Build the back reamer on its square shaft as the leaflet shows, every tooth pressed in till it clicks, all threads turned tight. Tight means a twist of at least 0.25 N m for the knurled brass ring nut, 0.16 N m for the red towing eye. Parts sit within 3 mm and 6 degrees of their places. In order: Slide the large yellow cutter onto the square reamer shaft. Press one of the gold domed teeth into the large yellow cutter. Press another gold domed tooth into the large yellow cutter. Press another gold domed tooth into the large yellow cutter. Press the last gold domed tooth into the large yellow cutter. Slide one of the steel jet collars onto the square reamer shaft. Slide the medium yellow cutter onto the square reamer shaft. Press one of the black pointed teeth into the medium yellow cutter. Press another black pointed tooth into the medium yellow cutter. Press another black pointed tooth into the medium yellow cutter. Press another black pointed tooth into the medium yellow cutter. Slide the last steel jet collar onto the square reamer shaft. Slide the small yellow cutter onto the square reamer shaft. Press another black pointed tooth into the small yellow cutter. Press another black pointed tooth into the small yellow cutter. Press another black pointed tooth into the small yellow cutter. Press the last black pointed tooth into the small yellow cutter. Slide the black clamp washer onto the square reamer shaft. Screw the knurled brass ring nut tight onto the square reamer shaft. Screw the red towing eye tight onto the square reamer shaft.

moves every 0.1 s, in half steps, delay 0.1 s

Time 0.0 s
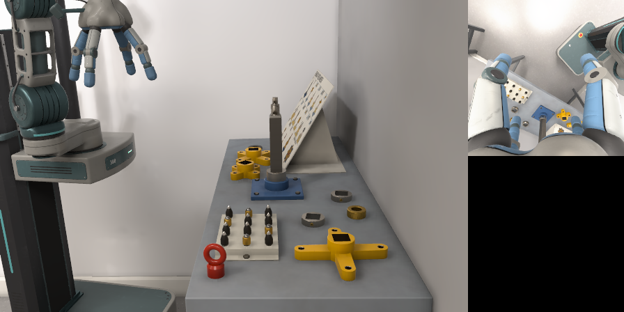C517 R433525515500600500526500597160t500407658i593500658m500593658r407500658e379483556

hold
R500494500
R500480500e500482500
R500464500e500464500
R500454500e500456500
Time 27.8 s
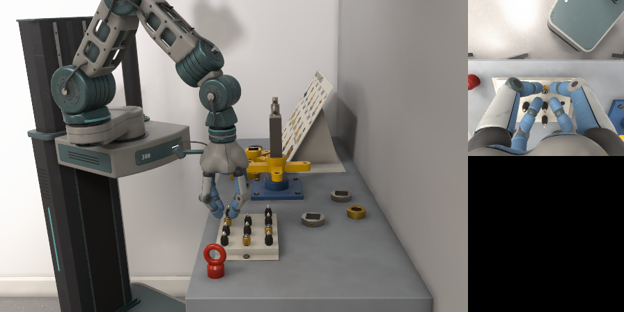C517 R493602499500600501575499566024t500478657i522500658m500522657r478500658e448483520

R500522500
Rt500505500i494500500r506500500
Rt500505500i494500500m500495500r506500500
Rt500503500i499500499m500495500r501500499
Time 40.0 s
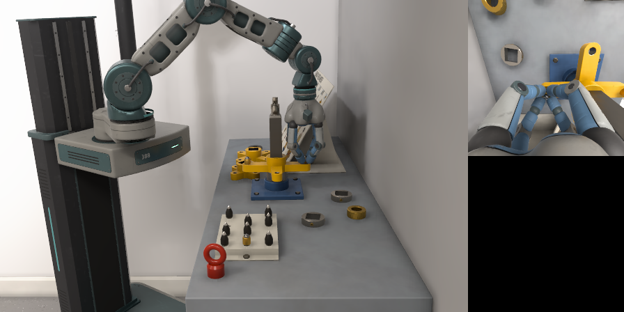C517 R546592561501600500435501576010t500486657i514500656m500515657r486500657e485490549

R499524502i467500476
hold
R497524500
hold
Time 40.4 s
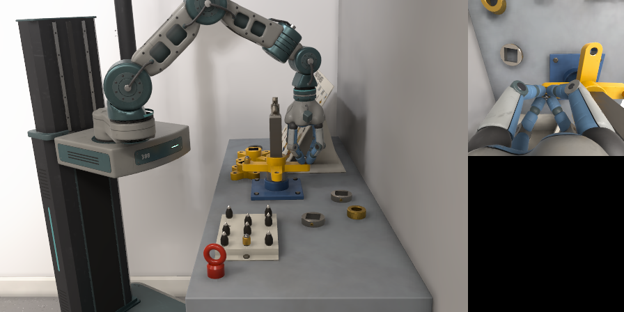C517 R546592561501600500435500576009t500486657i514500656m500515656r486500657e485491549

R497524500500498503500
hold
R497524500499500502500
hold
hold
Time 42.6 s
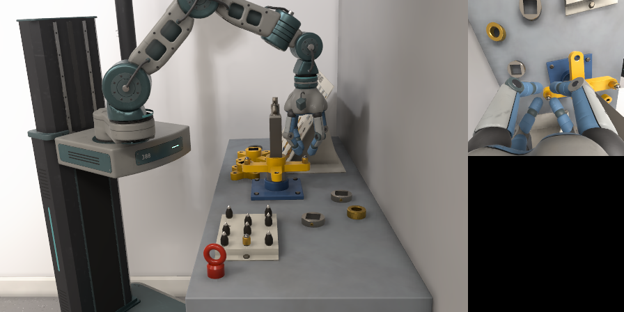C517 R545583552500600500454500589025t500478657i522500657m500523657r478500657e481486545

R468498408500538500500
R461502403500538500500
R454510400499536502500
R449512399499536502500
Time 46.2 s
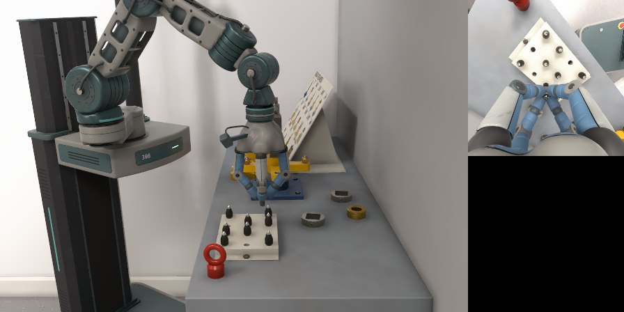C517 R514589497500600499501501600010t500486656i515500656m500514656r486500657e458484520

R529480597500448500500
R525484599500450500500
R525486599502452501500
R521488597502456501500
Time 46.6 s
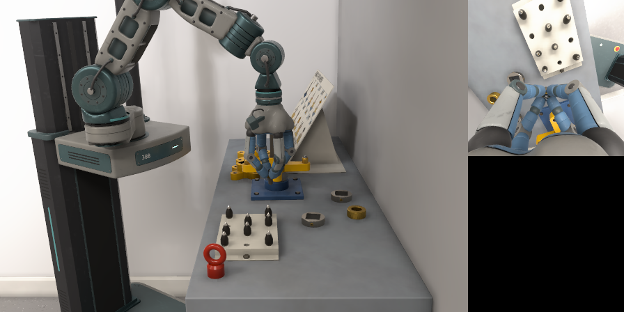C517 R520585519500600499462501593010t500486656i515500656m500514656r486500657e460481530

R520492591503460500500
R517496579501470498500
R514502559500482500500
R506508536
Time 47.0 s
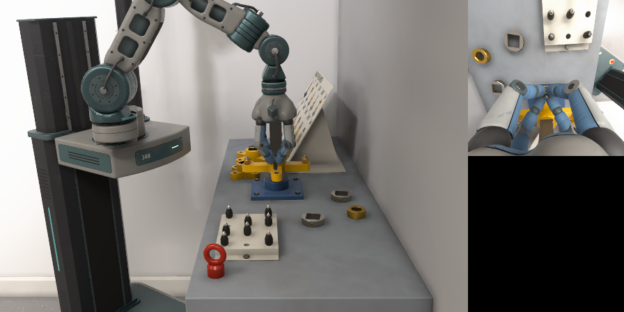C517 R524583538500600500437500578010t500486656i515500656m500514656r486500657e463480537

R502514514
R500514503
hold
hold
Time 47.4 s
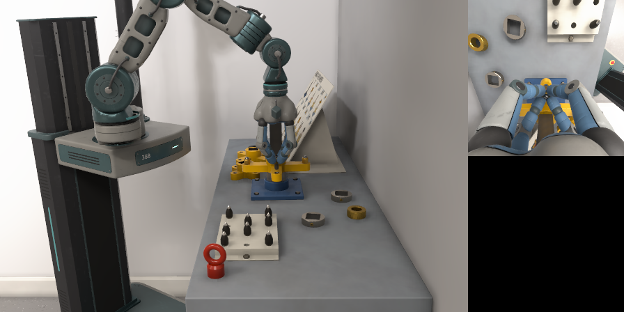C517 R525586543500600500435500576010t500486656i515500656m500514656r486500657e465481539

hold
hold
R500506500501498498500
R500512500
R498518499
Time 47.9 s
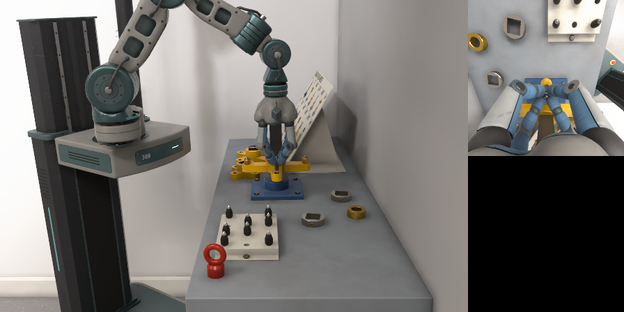C517 R525586543500600500434500575010t500486656i515500656m500514656r486500657e465481539

R500522500
R500526500
R500526500t500521487i466501476r535501474
R500524500
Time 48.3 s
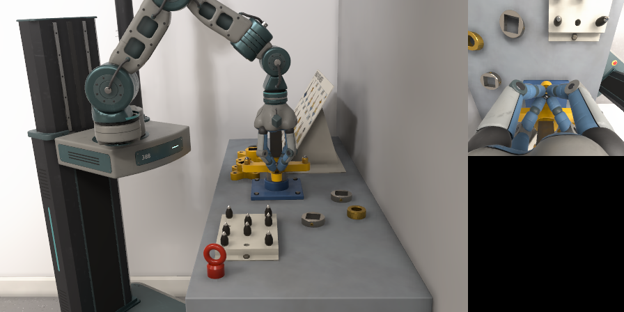C517 R525591543500600500434500575010t500486656i515500656m500514656r486500657e468482539

R500524500
R500526500
hold
R499524502
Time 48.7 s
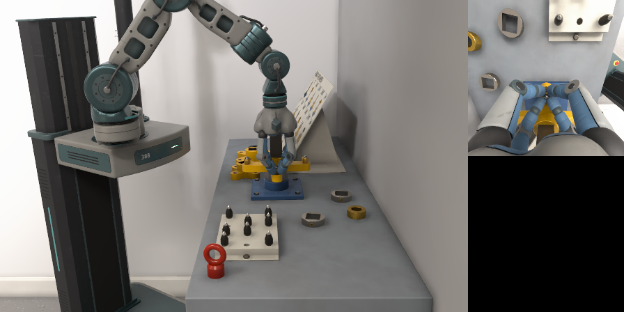C517 R525592543501600501434500575009t500486656i515500656m500514656r486500656e468483539

R499522502
R499524502
hold
hold
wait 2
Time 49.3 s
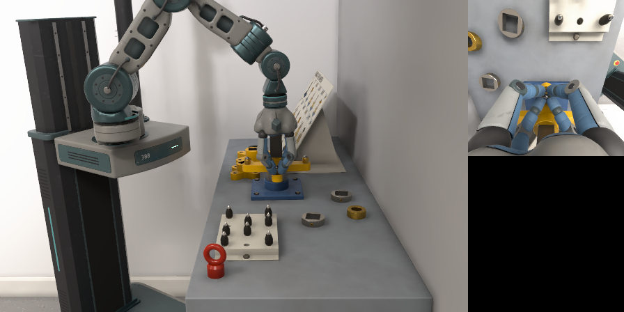C517 R525592543501600501434500575009t500486656i515500656m500514656r486500656e468483539

R499512502t500512493i479500488m500480488r520500488
R499502502t500501499i498500499m500498499r502500499
R499500502t500498500i502500500m500502500r498500500
Rt500496500i504500500m500504500r497500500
hold
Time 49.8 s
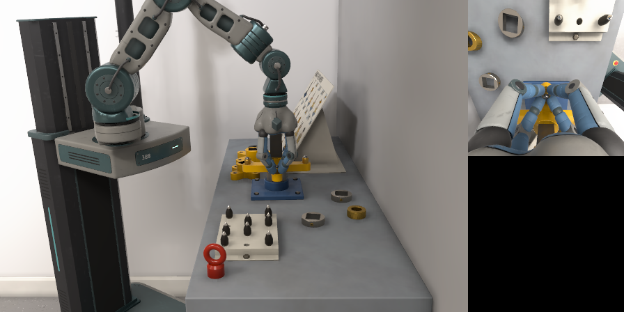C517 R525592543501600500434500575013t500484656i516500657m500516657r484500657e468483539

Rr498500500
R500498500r498500500
R500484500r497500500
R501466496t500494500i506500500m500507500r492500500
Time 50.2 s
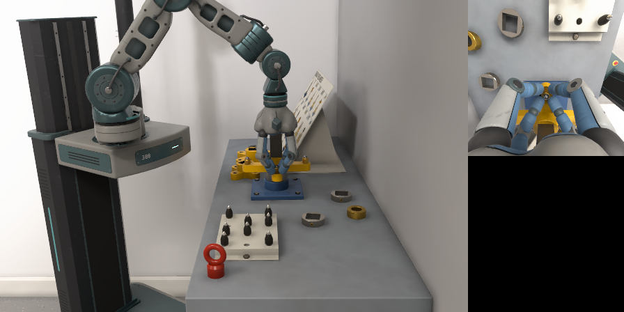C517 R525592543500600500434500575018t500481656i519500657m500518656r482500656e468483539

R504456471500504500500t500481501i519500501m500519501r480500501
R511462441499508502500t500470501i531500501m500531501r469500501
R521488416499512502500t500471501i530500501m500530501r470500501
R529516405500514500500i520500500
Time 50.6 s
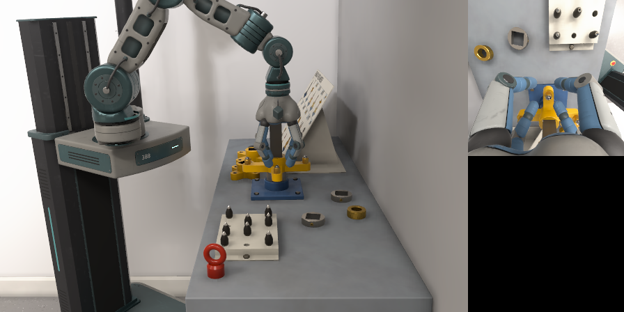C517 R527584534500600500437500578063t500458657i540500658m500540658r460500658e465480537

R534538401500514500500
R535548404500514500500
R537554411498514499500
R537556418498512499500
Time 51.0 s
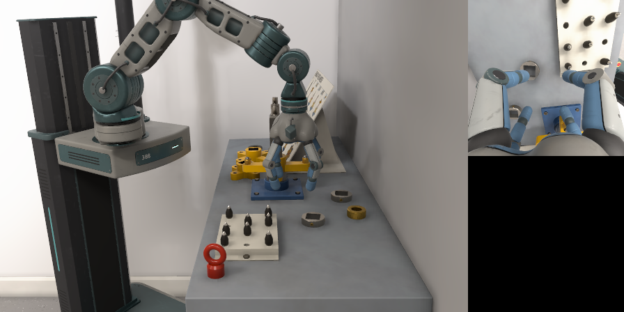C517 R534592514499600501446499584090t500446657i554500658m500554657r446500658e473487528

R532554435498508499500
R527548453498506499500
R516538475
R507530490
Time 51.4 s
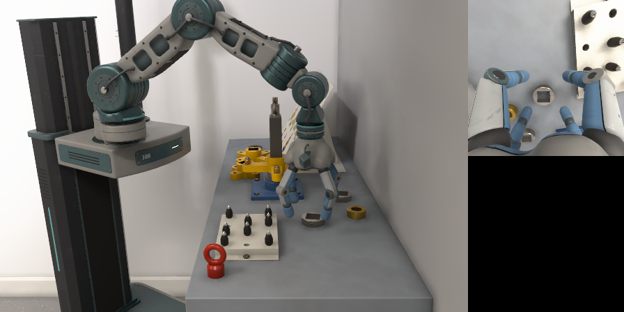C517 R540603501499600500451499587090t500445657i554500658m500554657r445500658e483497521

R501516498
hold
hold
hold
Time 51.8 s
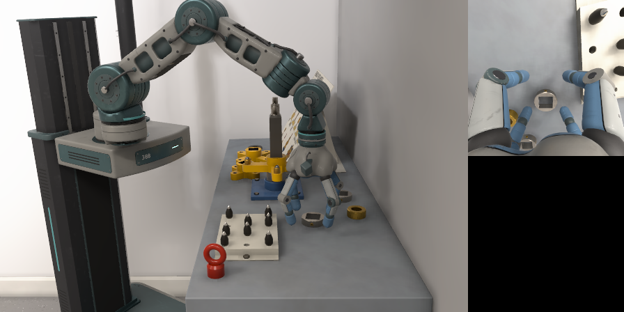C517 R541606500500600500451500587090t500445657i554500658m500554657r445500658e484500520

hold
R500512500
R502524501
R502526501
R502520501501500498500t500506500i494500500m500494500r506500500
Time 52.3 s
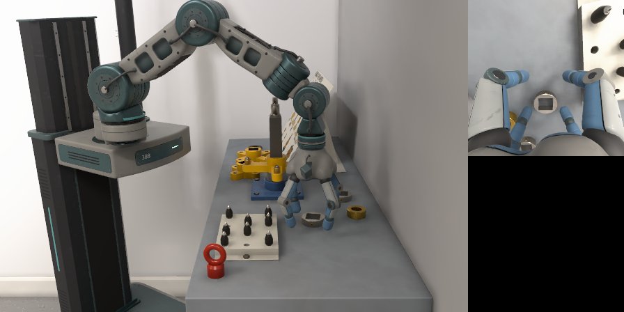C517 R541608500500600500451500587090t500445657i554500658m500554657r445500658e485501520

R500512500t500502500i498500500m500498500r502500500
Rt500511498i483500497m500483497r517500497
Rt500504500i495500500m500496500r505500500
Rt500504500i495500500m500501500r500500501
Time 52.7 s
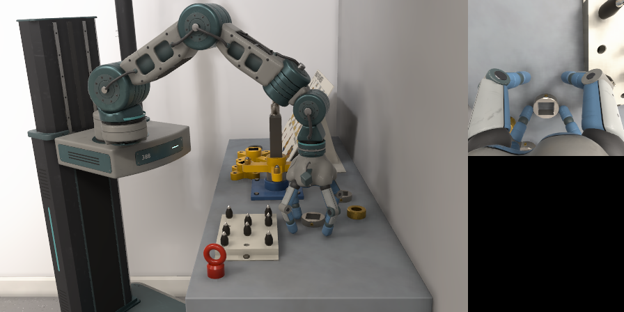C517 R541611500500600500451500587081t500450657i549500657m500550657r450500657e486503519

R500500500t500503501i499500501r498500500
Rt500510498i484500496m500483496r517500496
Rt500524492i463500485m500460486r540500485
Rt500534484i449500470m500444471r556500470
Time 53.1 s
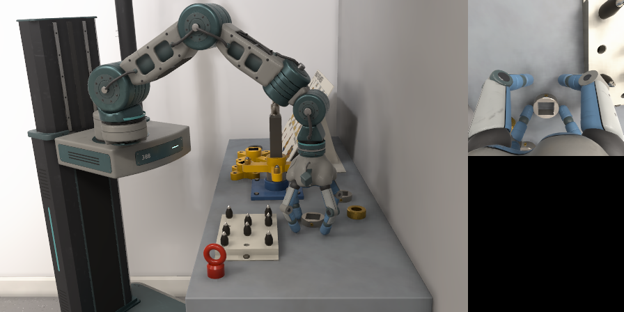C517 R541611500500600500451500587072t500457657i541500657m500549657r452500657e486503519

Rt500524488i464500478m500448473r552500473
Rt500480508i530500512m500496501r503500501
Rt500474512m500496501r504500501
R500496500t500476510m500494501
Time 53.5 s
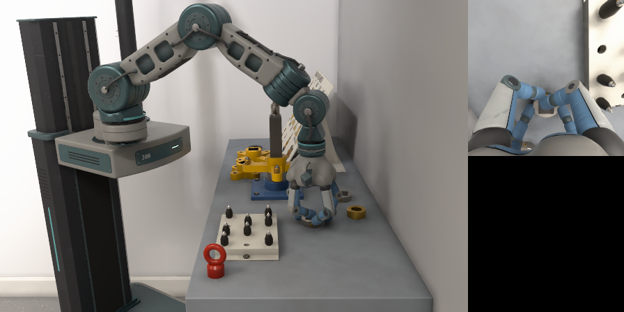C517 R541611500500600500451500587045t500482647i502500639m500546657r454500657e486503519

R499488502m500492500r507500500
R498472503m500491499r509500499
R497450510500498500500m500490498r510500498e479474509
R496432519500496500500m500489498r511500498e472466515
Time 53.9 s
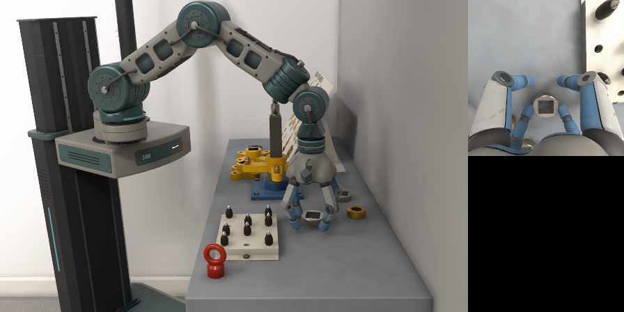C517 R541608501500600500451500587070t500458657i542500657m500547659r452500659e485501520

R492414531500494500500r512500497e465456521
R489404539500494500500m500488497r513500497
R487400545500494500500m500487497r514500497
R488402548502494501500m500486497r514500497
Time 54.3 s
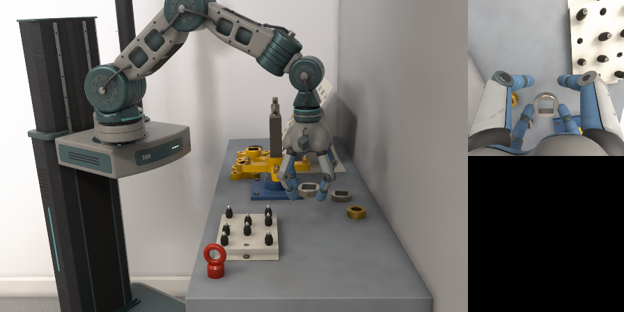C517 R539591507501600500447501585070t500458657i542500658m500547659r453500659e477492524

R487404552500494503500m500485496r515500496
R486406557500494503500m500484496r516500496
R484408560502494501500
R483412564502494501500m500483495r517500495
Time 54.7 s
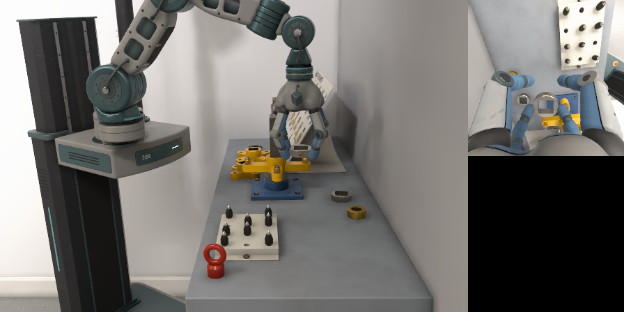C517 R536570518501600500444501583070t500458657i542500658m500547659r453500658e469482531

R482414566502494501500m500482495r518500495
R481418570500494503500r519500495
R479424576500494503500m500481495r519500495
R479432581500492500500m500480494r520500494
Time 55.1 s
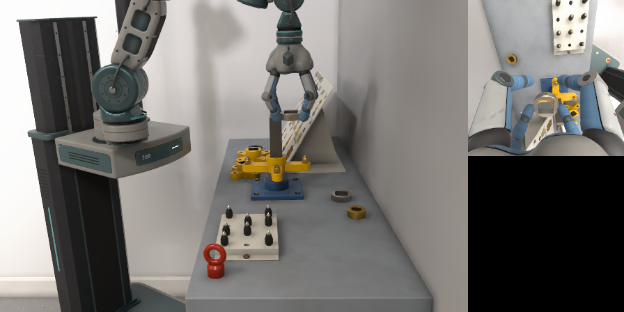C517 R532552532500600500440500580070t500458657i542500658m500547658r453500658e461475536

R478444585500492500500m500479494r521500494
R479458581502492501500
R483484564500494503500m500478494r522500494
R488506543502496501500m500477493r523500493
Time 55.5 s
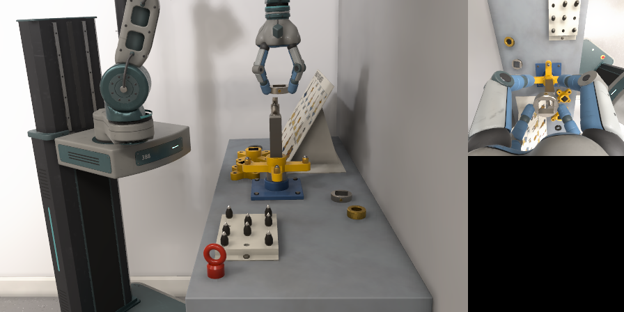C517 R528540549501600500436501577069t500458657i542500658m500546658r454500658e455472542

R495516521502498501500
R499516504m500476493r524500493
R500510500m500475492
Rr525500492
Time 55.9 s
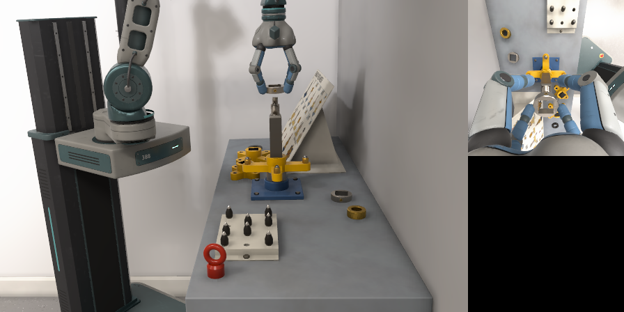C517 R526542555500600500434500575069t500458657i542500658m500546658r454500658e455472543

Rm500474492r526500492
Rr527500492
Rm500473491
Rm500472491r528500491
R500510500
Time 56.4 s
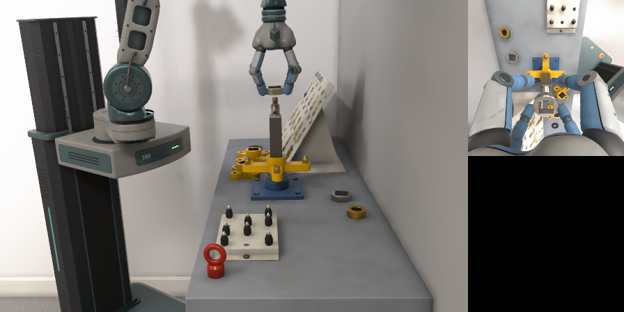C517 R526543555500600500434500575069t500458657i542500658m500546658r454500658e455472543

R502526501500502500500m500471490r529500490
R502542501r530500490
R500556500m500470490
R498552499r531500490
